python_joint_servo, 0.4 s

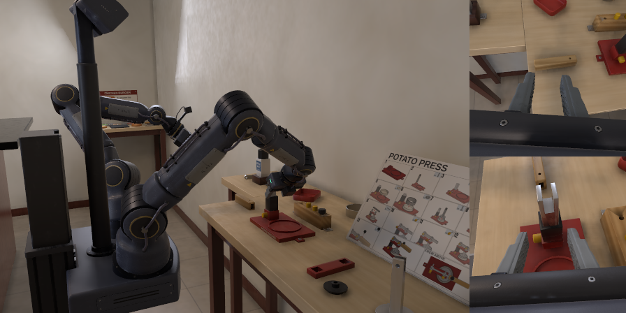R joints 10 38 19 90 24 50 83, 525 -40 115, 5 77 -64, 100 -7 -1, 48. L joints -29 -28 -26 132 145 -29 4, 385 267 220, 75 -16 -64, -21 -98 0, 31. Torso joints 521. Base. Camera -109 -1171 500, 39 90 -20, 92 -40 -2
right.servo_j([0.177, 0.662, 0.325, 1.572, 0.423, 0.881, 1.443])
right.gripper.move(0.048)
left.servo_j([-0.508, -0.496, -0.451, 2.296, 2.522, -0.505, 0.071])
left.gripper.move(0.031)
torso.move(0.521)
base.move(0.000, 0.000, 0.000)

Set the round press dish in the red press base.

right.servo_j([0.327, 0.274, 0.318, 1.946, 0.617, 0.643, 1.519])
left.servo_j([-0.508, -0.493, -0.452, 2.295, 2.522, -0.504, 0.071])
